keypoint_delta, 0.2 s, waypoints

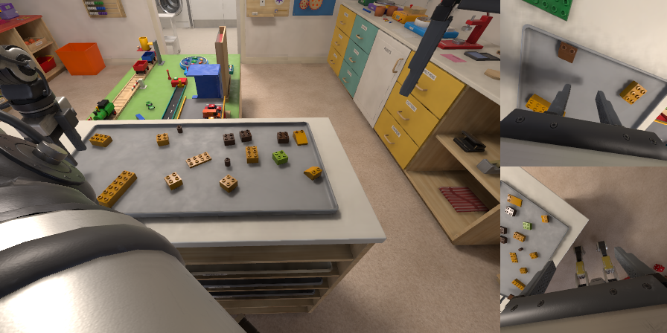R 228 113 202, 0 100 0, 76 0 -65, 110. L -423 360 392, 0 100 0, -15 0 99, 47. Base. Head 40 46. Camera 430, 0 72 70, 100 0 0

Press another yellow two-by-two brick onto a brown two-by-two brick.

R500500500500500500500500500 L540502530499500500504500500 E499500
